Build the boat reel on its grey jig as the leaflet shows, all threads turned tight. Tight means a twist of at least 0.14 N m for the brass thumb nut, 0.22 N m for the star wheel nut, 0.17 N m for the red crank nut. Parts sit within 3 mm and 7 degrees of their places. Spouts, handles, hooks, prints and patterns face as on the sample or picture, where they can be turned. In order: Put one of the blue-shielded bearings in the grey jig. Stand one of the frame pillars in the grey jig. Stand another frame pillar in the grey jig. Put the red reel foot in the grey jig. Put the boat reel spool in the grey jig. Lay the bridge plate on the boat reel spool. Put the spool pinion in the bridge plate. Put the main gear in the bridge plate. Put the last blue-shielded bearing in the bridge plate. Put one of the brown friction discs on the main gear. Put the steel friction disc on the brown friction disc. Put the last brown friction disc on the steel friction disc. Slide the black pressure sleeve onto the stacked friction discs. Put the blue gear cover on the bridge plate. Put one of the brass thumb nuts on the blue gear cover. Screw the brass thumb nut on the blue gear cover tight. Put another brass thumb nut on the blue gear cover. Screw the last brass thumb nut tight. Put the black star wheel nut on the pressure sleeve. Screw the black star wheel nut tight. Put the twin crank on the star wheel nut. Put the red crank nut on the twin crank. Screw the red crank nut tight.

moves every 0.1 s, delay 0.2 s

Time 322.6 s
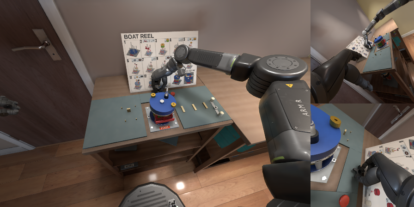C549 R507603365500600500400500495008t515529624i516561626m507544567r490541560l479540555e580544311 L397569284540586531431550447096t515512623i521394624m504394625r487393622l472396602e367549183 E487540

R502468491499464500500e465493508
R503468489499464500500t501507499i501493498r500501499l500500499e464489505
R503469486500464500500t501508498m500500499
R504470484500464500500t501509498i501492497m500500498r500501498l500501498
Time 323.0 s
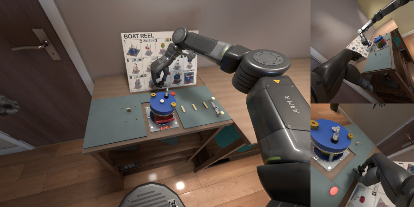C549 R507591362500600500414500449008t515529624i516561626m507544567r490541560l479540555e568542313 L397569283540587531432550447096t515512623i521394624m504394625r487393622l472396602e367549183 E487540

R504472482500464500500t501509498i501491497m500500497r500501498
R504474480500464500500r500501498l500501498
R504477480500466499500m500501498r500501498
R505480480500469499500m500501498e485481496
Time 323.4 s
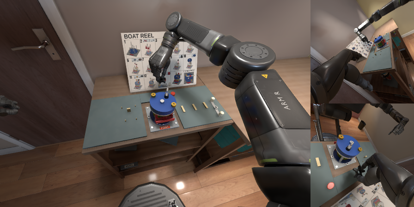C549 R508579355499600500452500412008t515529624i516561625m507544564r490542557l478542552e558538314 L397569283540586531431550447096t515512623i521394624m504394625r487393622l472396602e368549183 E487540

R504481479500470499500e486466491
R505481476500468500500t500508498i501493498e485453486 Le500500501
R505482473500466500500t500505499i500496499m500499502r500500501e486451482
R506484472500465500500m500499503r500499502l501499502e490456480
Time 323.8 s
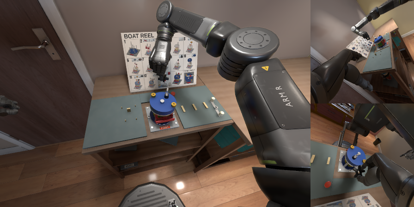C549 R509573348500600500486500401008t515529624i516561625m507545563r490543557l478542552e553526311 L397569283540587531431550447096t515512623i521394624m504394625r487393622l472396602e367549183 E487540

R507488470499465500500i501494499m500499503e496465482
R507491469499465500500t501506498i501493498e504475487
R507497473499468500500t501507498i501492497e510487493
R505504480500474500500t501508498i501491497m500501499r500501499l500500499e511498499
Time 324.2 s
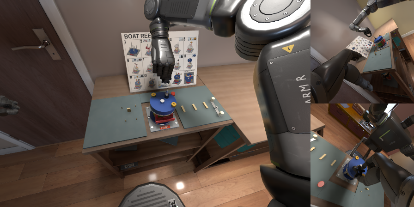C549 R512568337500600500533500406008t515529624i515561626m507544566r490542559l479541553e551512305 L398569284540586531432550447096t515512623i521394624m504394625r487393622l472396602e368549183 E487540

R503508489500482500500t501509498m500501498e506505503
R501505495r500501498l500501498e503505503
R501501498t500507499i501494499e501503502
Rt500505499i501496499m500500501r500500501l500500501
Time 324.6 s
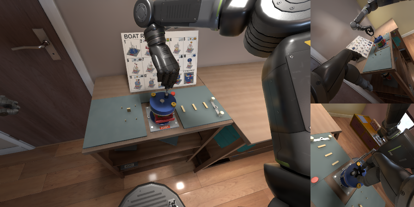C549 R512570331500600500557500418008t515530624i515561625m507545564r490543557l478541552e555512305 L397569284540586531431550447096t515512623i521394624m504394625r487393622l472396602e368549183 E487540

Ri501495499m500499502r500499502
R501500499m500499503r500499502l501499502
R501500499500500500500r500499502
hold
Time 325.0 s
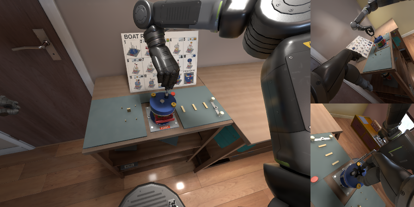C549 R512570331500600500557500418008t515530624i516561626m507544566r490542559l478541553e555512305 L397569284540586531431550447096t515512623i521394624m504394625r487393622l472396602e367549183 E487540

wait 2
R502500499
R503502498
R504504498
R503505498
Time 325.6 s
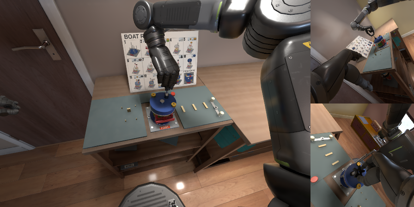C549 R513571331500600500557500418008t515530624i516561626m507544567r490541560l479540554e555512305 L397569284540586531432550447096t515512623i521394624m504394625r487393622l472396602e368549183 E487540

R502505499
R501505499
R501505499
R501506499
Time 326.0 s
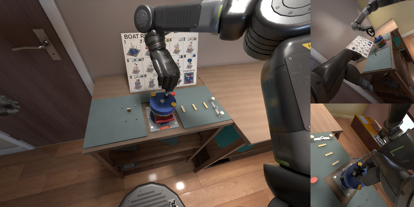C549 R513573331500600499557499418008t515530624i516561626m507544567r490541560l479540554e556513305 L397569284540586531431550447096t515512623i521394624m504394625r487393622l472396602e368549183 E487540

R501506500
R502505500
R502505499
R501505499
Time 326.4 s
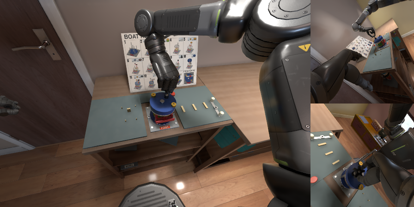C549 R513576331500600500557500418008t515530624i516561626m507544567r490541560l479540554e556514306 L397569284540586531432550447096t515512623i521394624m504394625r487393622l472396602e368549183 E487540

R501505499
R501505499
R501505499
R501505499
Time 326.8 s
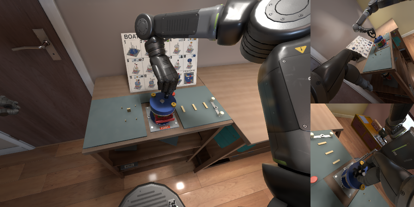C549 R513578331500600499557499418008t515530624i516561626m507544567r490541560l479540554e556516307 L397569284540586531431550447096t515512623i521394624m504394625r487393622l472396602e368549183 E487540

R501503500
hold
hold
R501500500500512500500
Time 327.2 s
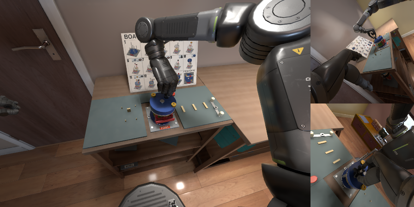C549 R513580331500600499557500418008t515529624i516561626m507544567r490541560l479540554e556516307 L397569284540586531431550447096t515512623i521394624m504394625r487393622l472396602e368549183 E487540

R500500500500524500500t502508498i501491497
R500500500500531500500i501490497m500501498r499501498l500500499e516513505
R500499500500530500500t502510497i501489496l500501498
R501499501500530501500t501509498i501491497m500500497r500501497
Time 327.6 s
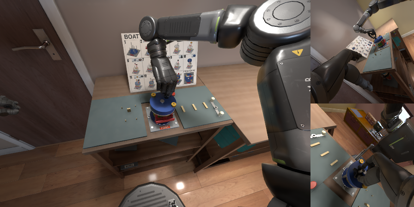C549 R513579331500600500530499405008t515530624i516560625m507544566r490542559l479541553e559518308 L397569284540586531432550447096t515512623i521394624m504394625r487393622l472396602e367549183 E487540

R501499501500530501500t502511498i502490497m500500498r500501498e521508501
R501499500500530500500t501508499i501492498
R501499500500529500500e524512501
R501499501500529500500t502509497i501491497
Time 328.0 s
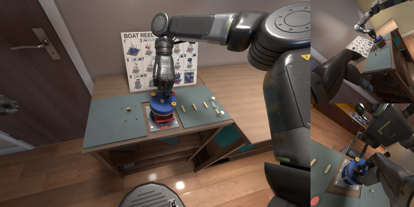C549 R513579331500600499496499400008t515530625i516560625m507545564r490543557l478541552e568521308 L397569283540586531432550447096t515512623i521394624m504394625r487393622l472396602e368549183 E487540

R501500501500529501500t502508498i501492498l500500499e529514498
R501500501500529500500
R502499501500530500500e530513496
R502499500500529500500i501492497
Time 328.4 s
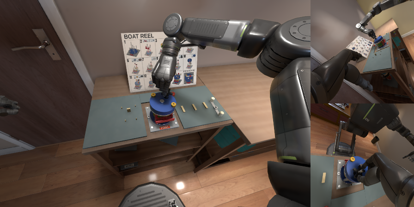C549 R512580332500600500454500411008t515529625i516560626m507545564r490543557l478541551e578526308 L397569284540586531431550447096t515512623i521394624m504394625r487393622l472396602e367549183 E487540

R502500500500529501500t502509498i501491497
R502499500500529500500m500500499
R503499500500530500500t502510497e525495486
R503499500500530500500t502511497i501490497r500500499
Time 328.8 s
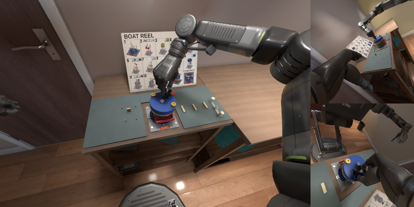C549 R513580332500600500427500432008t515529625i516560625m507545563r490543557l478541551e588528304 L397569284540586531432550447096t515512623i521394624m504394625r487393622l472396602e367549183 E487540

R503499500500531500500t503512496i502489496
R503500500500540500500t503514496i502487495e526489479
R503499499500550500500t503515496i502485495
R504499499501554500500t504517495i503484494e522473470
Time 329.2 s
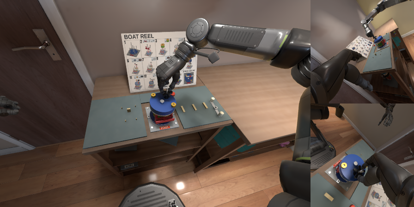C549 R513580333500600500402500478007t515530624i516560625m507545563r490543556l478541551e597526298 L397569284540586531432550447096t515512623i521394624m504394625r487393622l472396602e367549183 E487540

R503499498500551500500r500501500e511465471
R503499498500545500500i503483494
R502499497500539500500
R501499497500535500500
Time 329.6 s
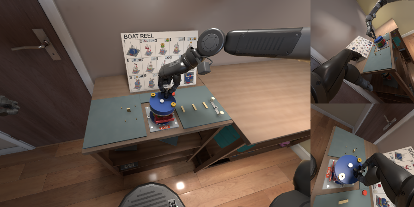C549 R514580333500600500407500536007t514531624i516560625m507545563r490543556l478541551e602514287 L397569284540587531431550447096t515512623i521394624m504394625r487393622l472396602e367549183 E487540

R501500497500534499500e476460484
R502500497500534499500e478471489
R501499497500535499500e483484497
R501500497500536499500e486494504
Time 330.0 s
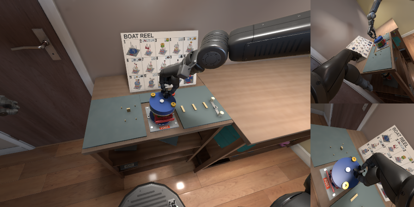C549 R515580333499600500437500577006t514531624i516560625m507544563r490543556l478541551e595500281 L397569284540587531431550447096t515512623i521394624m504394625r487393622l472396602e367549183 E487540

R501500497500542499500e485502514
R501500496500550499500e479509524
R500499496500557499500e471515534
R499500496500560499500e460514535
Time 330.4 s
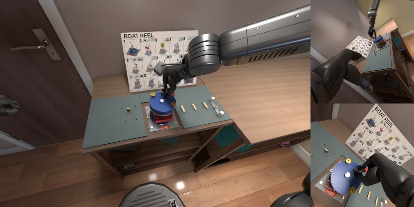C549 R515580332499600500490500599006t514531624i516561625m507544563r490543556l478541551e589499285 L397569284540587531431550447096t515512623i521394624m504394625r487393622l472396602e367549183 E487540

R499500496500560499500
R498499496500560499500
R497499497499560499500
R497499498499559499500t505514496i503484494e448499510
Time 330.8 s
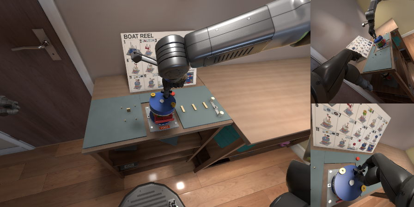C549 R515580331499600500555500583006t514531624i516561625m507544563r490543556l478541551e573502295 L397569284540587531431550447096t515512623i521394624m504394625r487393622l472396602e367549183 E487540

R497499498499552499500t502506499i501493498
R497499499500542499500t500499500i499500500
R498498499500527499500t500499500i499501500
R499496499499513500500t500498500
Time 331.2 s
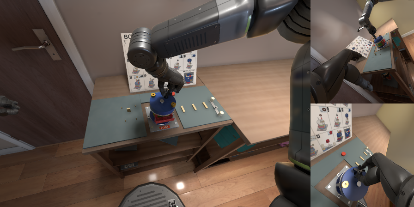C549 R514580331500600501596500528007t514531624i515562626m507544563r490543556l478541551e558503299 L397569284540586531431550447096t515512623i521394624m504394625r487393622l472396602e367549183 E487540

R500491499t501497500i500501499
R501486499t501495500i500502499
R501486499500491500500t502495500i501503499m500501504r500498503l500500503
R502492500500479500500t501497500i500503500m500499504r500499503l500499503
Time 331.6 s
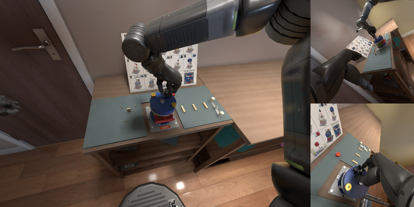C549 R514577331500600500599500517012t514528624i515565625m507544563r490543556l478541551e557503299 L397569284540587531431550447096t515512623i521394624m504394625r487393622l472396602e367549183 E487540

R503498500500463500500t501500500m499500506r500498506l501498506e522494493
R504500501500449500500t500501500m499500506r500499503l500499503
R503499500501441500500l500500502e546499490
R503499501501437500500r500500502l500500502
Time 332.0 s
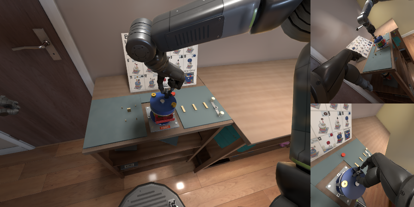C549 R515576331500600499576500565016t515526624i515568625m506544570r490541562l478540556e565501296 L398569284540586531432550447096t515512623i521394624m504394625r487393622l472396602e368549183 E487540

R502499501500437500500m500500502r500500503e560514489
R502499501500438500500m500500502r500500502
R501499502500440501500r500500502l501500501e559528487
R501499502500441501500m500500502l501500501
